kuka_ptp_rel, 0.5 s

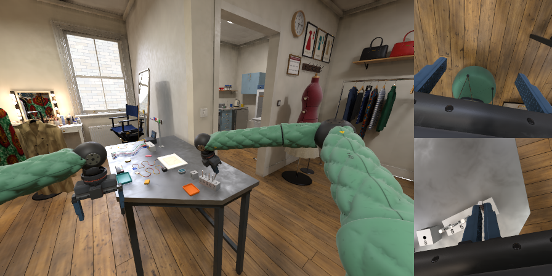R joints 115 58 -119 105 -102 93 -50, 779 -464 116, 10 -43 -90, -99 -10 -6, 6. L joints 89 35 -81 109 92 -98 74, 713 54 132, 0 0 -100, 0 -100 0, 110. Torso joints 547. Camera 144 -49 533, 83 -47 -29, -49 -87 0

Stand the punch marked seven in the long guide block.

R: PTP_REL {A1 -0.25, A2 -1.63, A3 -1.87, A4 0.21, A5 -3.26, A6 3.18, A7 0.25}
R: GRIP(0.0)
L: PTP_REL {A1 0.04, A2 0.02, A3 0.02, A4 0.11, A5 0.01, A6 -0.04, A7 0.13}
